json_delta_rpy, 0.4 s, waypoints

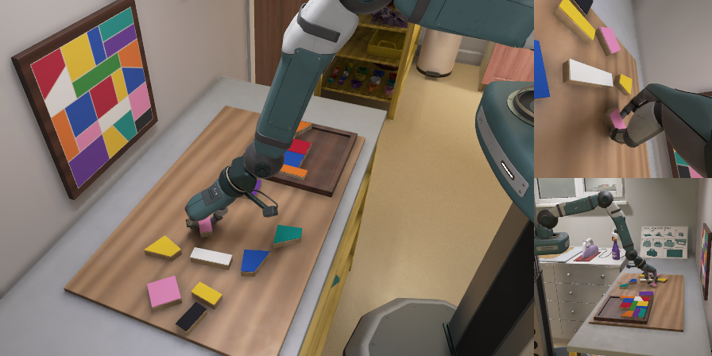R 659 -29 33, 17 -35 -92, 90 43 0, 13, tips 16 27 124, 15 66 125, 6 44 64. Base. Camera 492 621 746, 3 -75 -66, -100 -5 0

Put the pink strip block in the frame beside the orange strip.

{"arm": {"position": {"x": -3.1, "y": -2.0, "z": 10.2}, "rotation": {"roll": -2.5, "pitch": -1.1, "yaw": 2.7}, "grip": 0.00, "thumb": {"thumb_x": -0.2, "thumb_y": 4.8, "thumb_z": -1.2}, "index": {"index_x": 0.6, "index_y": -5.2, "index_z": -1.1}, "middle": {"middle_x": 0.0, "middle_y": 0.0, "middle_z": -0.1}}}
